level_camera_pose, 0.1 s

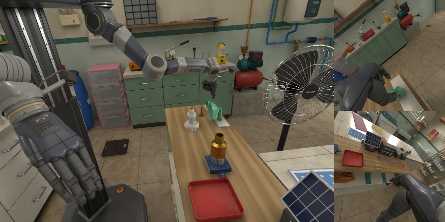R -200 257 256, 0 100 0, 83 0 -56, 96, tips 15 -12 123, 21 106 124, 4 106 125, -13 107 122, -28 104 102. L 251 389 979, 10 99 6, -4 6 -100, 25, tips 15 -19 125, 15 -74 125, 6 -43 74, -10 -40 66, -21 -39 60. Base. Camera 501, -3 44 90, 100 7 0
R450564314500600500583500444096t500500500i500500500m500500500r500500500l500500500 L563597495510599506496506400025t500500500i500500500m500500500r500500500l500500500 B500500500

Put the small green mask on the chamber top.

L563599495510599506503506400025r500499499
